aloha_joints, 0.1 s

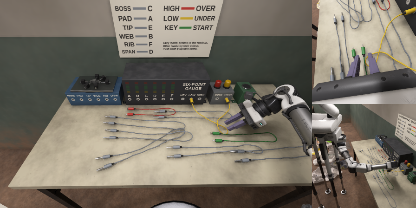R joints 66 84 -86 77 -56 97 -94, 733 -137 864, -21 62 -75, 95 32 0, 22. Torso joints 577. Base. Head 20 44. Camera 248 28 1373, 68 24 -69, 34 -94 0
[1.144, 1.461, -1.499, 1.346, -0.978, 1.692, -1.640, 0.20, 0.577, 0.000, 0.000, 0.000, 0.342, 0.761]

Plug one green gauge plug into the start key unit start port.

[1.138, 1.456, -1.504, 1.347, -0.985, 1.703, -1.663, 0.20, 0.577, 0.000, 0.000, 0.000, 0.342, 0.761]
